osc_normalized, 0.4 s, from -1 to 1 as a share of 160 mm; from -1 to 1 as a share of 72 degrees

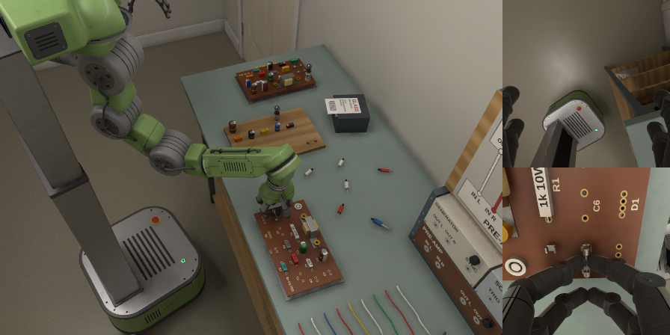R 340 -477 49, 4 14 -99, -96 29 0, 2, tips 18 -9 147, 18 10 147, -18 7 146, -18 -5 146. L 441 447 191, 0 0 -100, 80 -60 0, 126, tips 18 74 147, 18 -74 147, -18 -74 147, -18 74 147. Base. Camera -131 -1034 1124, 37 52 -77, 81 -58 -1

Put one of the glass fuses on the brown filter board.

[0.001, 0.003, -0.021, 0.000, 0.000, 0.000, 1.00, 0.000, 0.000, 0.000, 0.000, 0.000, 0.000, 0.000, 0.000, 0.000, 0.000, 0.000, 0.000, 0.000, 0.000, 0.000, 0.000, 0.000, 0.000, -1.00, 0.000, 0.000, 0.000, 0.000, 0.000, 0.000, 0.000, 0.000, 0.000, 0.000, 0.000, 0.000, 0.000, 0.000, 0.000]
